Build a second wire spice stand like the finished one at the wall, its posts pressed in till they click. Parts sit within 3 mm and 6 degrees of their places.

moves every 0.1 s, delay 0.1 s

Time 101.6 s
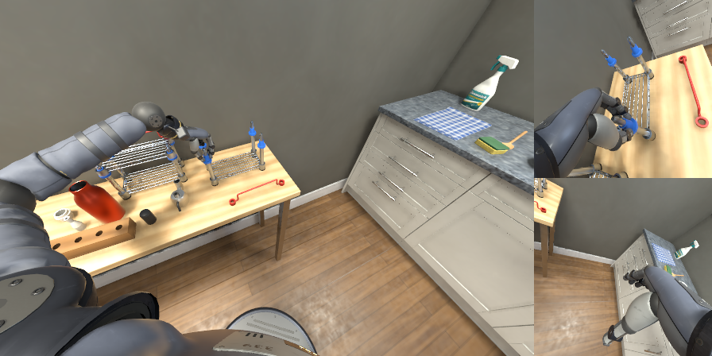C547 R625565276500600500509500600096t515488623i521606624m504606625r487607622l472604602e626558183 L443607378504600498442501419014t515470624i524441626m506440625r490457556l478458551e378567297

Lt500504500i500496500m500496500
Lt500506500i500491500m500493500r500502504l501502502
Lt500503500m500494500l501502505
Lr500502507l500501504
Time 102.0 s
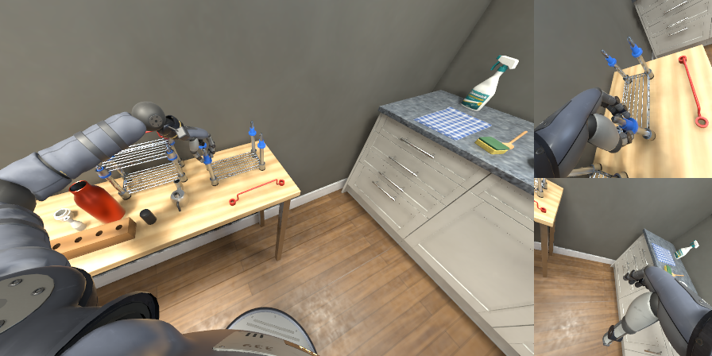C547 R625565276500600500509500600096t515488623i521606624m504606625r487607622l472604602e626558183 L443607378504600498442501419024t515474624i524435626m506435625r490457557l478459552e378567297

Li500499500r500500504l500501502
L500493500r500500503l500500502
L500484500r500500502
L500475500r500500502l500500502
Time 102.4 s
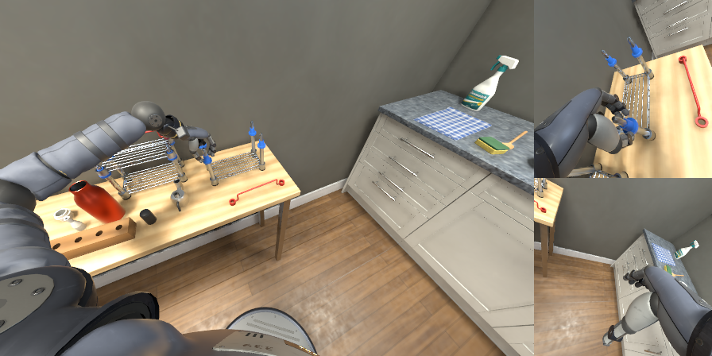C547 R625565276500600500509500600096t515488623i521606624m504606625r487607622l472604602e626558183 L443606378504600498442501419030t515476624i524431626m506431625r490459563l478461556e378567297

L500470499r500500502
L499470499500499500500l500500502
L497474500500497500500r500501501
L492472500500492500500r500501501l501500501
